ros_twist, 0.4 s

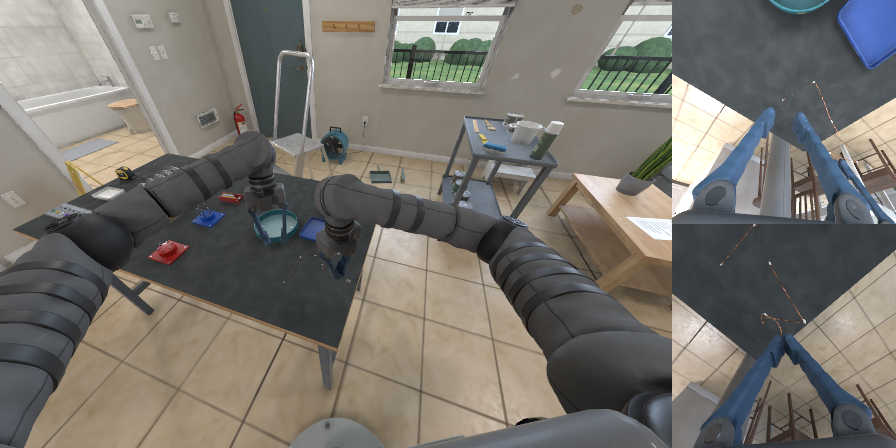R 458 -72 130, 2 1 -100, 48 -88 0, 0. L 584 96 155, -21 -2 -98, 7 -100 0, 30. Camera 102 -12 633, 73 -11 -67, -15 -99 0

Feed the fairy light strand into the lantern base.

right_twist: {linear: {x: -0.006, y: 0.004, z: 0.002}, angular: {x: 0.00, y: 0.00, z: -0.02}}
right_gripper: {position: 0.000}
left_twist: {linear: {x: 0.000, y: 0.000, z: 0.000}, angular: {x: 0.00, y: 0.00, z: 0.00}}
left_gripper: {position: 0.030}
